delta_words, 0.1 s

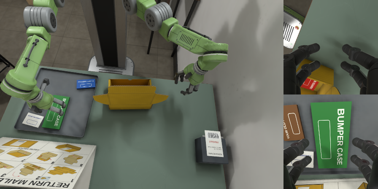R -347 746 245, 0 100 1, 99 0 -11, 77, tips 19 -46 147, 18 47 147, -18 47 147, -18 -47 146. L 270 684 365, -14 99 -1, 45 6 -89, 39, tips 18 28 147, 18 -28 147, -18 -28 147, -18 28 146. Base. Camera 808, 9 91 41, 100 -10 0

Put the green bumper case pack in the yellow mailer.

R right 1 down 1 tipnear 1 close 1t500500500i500500500m500500500r500500500 L away 1 open 1t500500500i500499500m500500500r500500500 B500500500
